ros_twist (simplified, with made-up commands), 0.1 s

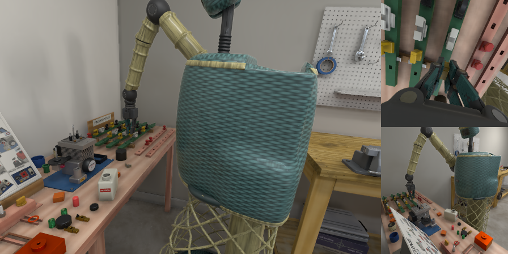R 658 -231 101, 0 -1 -100, -98 -21 1, 12. Base. Camera -151 749 529, 36 -88 -29, -91 -40 7

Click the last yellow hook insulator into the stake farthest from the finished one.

twist: {linear: {x: 0.001, y: -0.004, z: -0.047}, angular: {x: 0.00, y: 0.00, z: 0.00}}
gripper: {position: 0.000}
cmd_vel: {linear: {x: 0.000, y: 0.000}, angular: {z: 0.00}}
